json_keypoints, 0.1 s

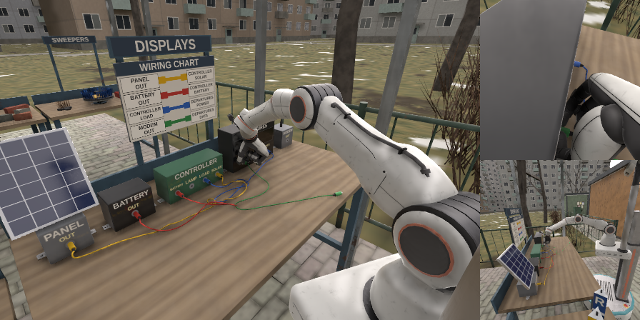R 915 35 33, 26 32 -91, 36 -91 -22, 0, tips 21 51 155, 27 80 157, 9 64 89, -14 61 80, -31 60 72. Base. Camera -116 380 594, 85 -27 -44, -30 -95 -1
{"arm": {"points": [883.2, -3.8, 142.1, 911.3, 44.1, 35.2, 918.5, 26.0, 30.9], "thumb": [21.2, 50.8, 154.5], "index": [26.6, 80.2, 156.7], "middle": [9.2, 63.8, 89.2], "ring": [-14.3, 61.4, 79.7], "little": [-31.5, 59.6, 72.2]}, "base": [0.0, 0.0, 0.000]}

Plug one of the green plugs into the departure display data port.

{"arm": {"points": [878.6, -8.2, 152.6, 905.7, 40.6, 45.8, 913.7, 20.3, 40.9], "thumb": [21.2, 48.9, 154.5], "index": [26.5, 81.3, 156.6], "middle": [9.2, 63.9, 89.4], "ring": [-14.7, 60.7, 79.9], "little": [-31.0, 59.7, 72.1]}}
